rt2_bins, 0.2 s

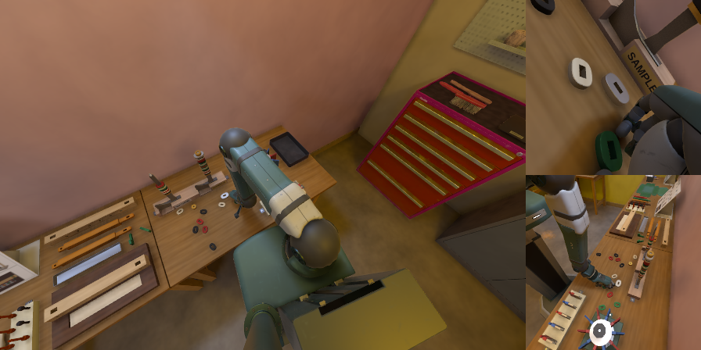R 468 137 -1, 6 -10 -99, 90 44 1, 26, tips 16 18 107, 16 75 108, 6 43 73. Base. Camera 5 150 978, 50 -18 -84, -33 -94 0

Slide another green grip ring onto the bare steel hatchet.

0 127 129 128 167 144 69 195 128 128 128 128 127 128 128 128 128 128 128 128
